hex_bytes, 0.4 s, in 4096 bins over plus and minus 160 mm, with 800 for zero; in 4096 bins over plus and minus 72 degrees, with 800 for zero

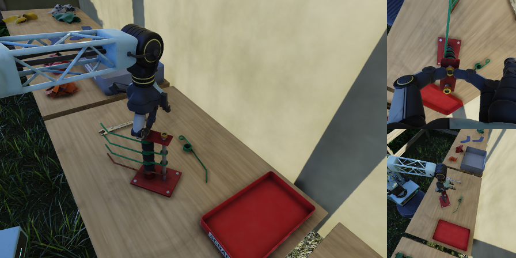R -107 483 562, 1 100 5, 23 -5 97, 12, tips 0 -21 157, 30 119 162, 0 14 159, -30 116 164. Base. Camera 716, 6 64 77, 100 -9 0

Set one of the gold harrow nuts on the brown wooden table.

7F37F86FE80180080EFFF80081B80480077B8538007E87FF8007D6816800800800
